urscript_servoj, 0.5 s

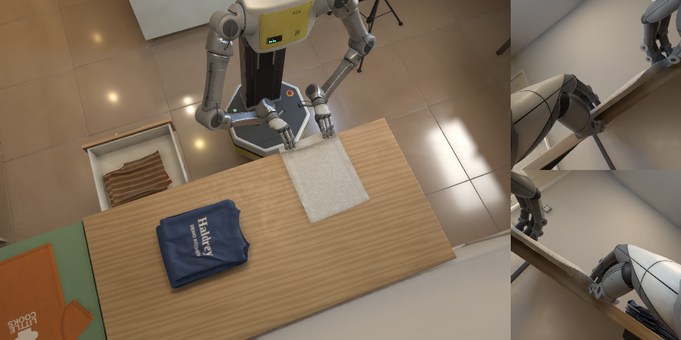R joints 36 32 -109 93 -67 -98 125, 478 -71 812, 87 9 -48, 47 9 88, 3, tips 18 44 132, 25 63 135, 6 62 136, -12 57 132. L joints 6 34 -68 92 -95 -65 123, 475 105 801, 87 -8 -48, -47 9 -88, 28, tips 15 -31 134, 25 -75 135, 7 -74 136, -12 -72 132. Torso joints 772. Base. Camera 1081 -469 2459, -31 11 -94, 33 94 0
servoj([0.6219, 0.5638, -1.9025, 1.6242, -1.1740, -1.7062, 2.1730]) # right
rq_move(248) # right
set_thumb([0.018, 0.044, 0.132]) # right
set_index([0.025, 0.063, 0.135]) # right
set_middle([0.006, 0.062, 0.136]) # right
set_ring([-0.012, 0.057, 0.132]) # right
servoj([0.1009, 0.5961, -1.1804, 1.6014, -1.6575, -1.1327, 2.1466]) # left
rq_move(186) # left
set_thumb([0.015, -0.031, 0.134]) # left
set_index([0.025, -0.075, 0.135]) # left
set_middle([0.007, -0.074, 0.136]) # left
set_ring([-0.012, -0.072, 0.132]) # left
set_torso([0.772])
set_base([0.000, 0.000, 0.0000])

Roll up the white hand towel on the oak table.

servoj([0.6216, 0.5630, -1.9021, 1.6233, -1.1717, -1.7041, 2.1749]) # right
rq_move(255) # right
set_thumb([0.019, 0.058, 0.126]) # right
set_index([0.023, 0.053, 0.131]) # right
set_middle([0.006, 0.053, 0.132]) # right
set_ring([-0.011, 0.054, 0.130]) # right
servoj([0.1004, 0.5944, -1.1807, 1.6013, -1.6565, -1.1321, 2.1449]) # left
rq_move(208) # left
set_thumb([0.016, -0.037, 0.132]) # left
set_index([0.025, -0.069, 0.134]) # left
set_middle([0.007, -0.070, 0.134]) # left
set_ring([-0.012, -0.067, 0.132]) # left
set_base([0.000, 0.000, 0.0001])
